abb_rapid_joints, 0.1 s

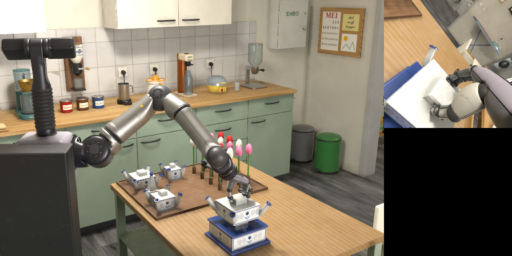R joints 151 43 -102 101 95 -52 -104, 53 -639 161, 0 0 -100, 49 -87 0, 40, tips 13 13 105, 20 66 105, 5 66 105, -9 36 47. Torso joints 822. Base. Camera -1342 -463 833, 96 -1 -28, -2 -100 -1
MoveAbsJ [151.1,43.2,-102.0,101.5,95.5,-52.3,-103.9], vmax, fine, tool0;
g_MoveTo 40.1;
Set_thumb [12.8,13.4,104.6];
Set_index [19.9,66.0,105.3];
Set_middle [4.8,66.2,105.0];
Set_ring [-8.6,36.1,46.5];
Set_torso [822.2];
Set_base [0.0,0.0,0.0];

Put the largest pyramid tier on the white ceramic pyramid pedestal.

MoveAbsJ [150.9,43.6,-101.4,101.2,95.4,-51.8,-103.8], vmax, fine, tool0;
g_MoveTo 25.3;
Set_thumb [14.9,41.4,96.5];
Set_index [18.7,50.6,102.4];
Set_middle [4.8,52.6,101.2];
Set_ring [-8.6,35.7,46.9];
